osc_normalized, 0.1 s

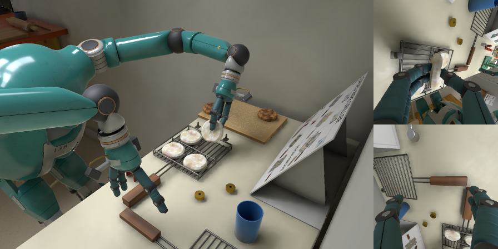R 551 -193 114, 27 -2 -96, -93 24 -27, 126, tips 0 -75 146, 12 74 147, -12 74 147. L 605 163 102, -7 -60 -80, -6 -80 60, 10, tips 0 14 145, 12 -12 147, -12 -14 147. Base. Camera 832 -554 608, -34 76 -56, 91 41 0

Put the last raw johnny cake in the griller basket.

[0.000, 0.000, 0.000, 0.000, 0.000, 0.000, -1.00, 0.000, 0.000, 0.000, 0.000, 0.000, 0.000, 0.000, 0.000, 0.000, -0.001, -0.005, -0.028, -0.024, -0.009, -0.074, 0.87, 0.000, 0.000, 0.000, 0.000, 0.000, 0.000, 0.000, 0.000, 0.000, 0.000, 0.000, 0.000]
